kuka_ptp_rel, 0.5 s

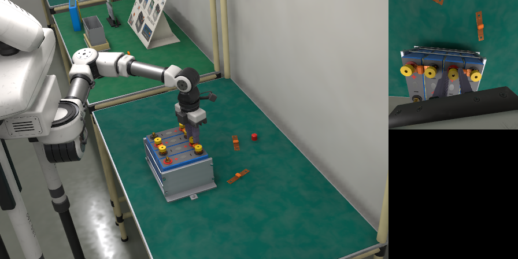R joints -90 101 88 118 79 86 -65, 609 212 155, 0 0 -100, 60 -80 0, 24. Torso joints 645. Base. Camera 643 -1204 1160, -2 82 -57, 100 -4 -8

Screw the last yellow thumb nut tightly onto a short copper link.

PTP_REL {A1 0.25, A2 -3.35, A3 -1.90, A4 -0.13, A5 2.00, A6 3.41, A7 58.44}
GRIP(12.6)
